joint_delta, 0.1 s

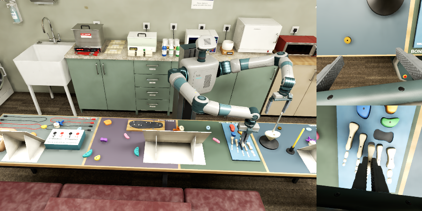R joints 94 5 -97 71 -85 85 90, 672 52 62, 1 0 -100, 41 91 0, 9. L joints 126 59 -122 105 107 -84 26, 564 400 166, 0 0 -100, -24 -97 0, 128. Torso joints 586. Base. Camera 1439 -879 1178, -74 28 -61, 34 94 2

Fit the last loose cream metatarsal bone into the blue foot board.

R487499493499491489501491 B500500500
